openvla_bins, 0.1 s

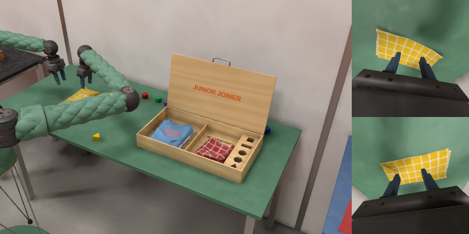R -530 -196 2124, -13 78 61, -43 51 -74, 56. L -691 -220 2164, 14 85 51, 30 -53 80, 50. Base. Camera 1172, 0 -83 -56

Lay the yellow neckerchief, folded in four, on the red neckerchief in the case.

126 129 126 128 131 131 130 128 125 132 128 138 132 116 128 128 128
